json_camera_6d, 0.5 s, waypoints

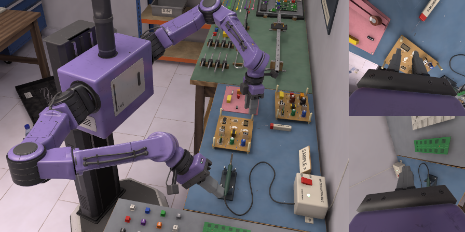R 124 210 1042, 75 61 24, -62 53 58, 0. L 295 -30 1457, 2 80 60, 22 58 -78, 31. Base. Camera 1748, -1 -80 -60
{"right": {"position": [0.124, 0.210, 1.042], "rotation": [-0.231, 0.589, -0.775, -0.619, 0.525, 0.584], "gripper": 0.000}, "left": {"position": [0.295, -0.030, 1.457], "rotation": [0.975, -0.144, 0.168, 0.221, 0.579, -0.785], "gripper": 0.031}, "base": [0.000, 0.000, 0.000]}

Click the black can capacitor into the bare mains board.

{"right": {"position": [0.124, 0.209, 1.041], "rotation": [-0.234, 0.588, -0.774, -0.618, 0.525, 0.585], "gripper": 0.000}, "left": {"position": [0.332, -0.106, 1.560], "rotation": [0.624, -0.475, 0.621, 0.781, 0.366, -0.506], "gripper": 0.031}, "base": [0.000, 0.000, 0.000]}
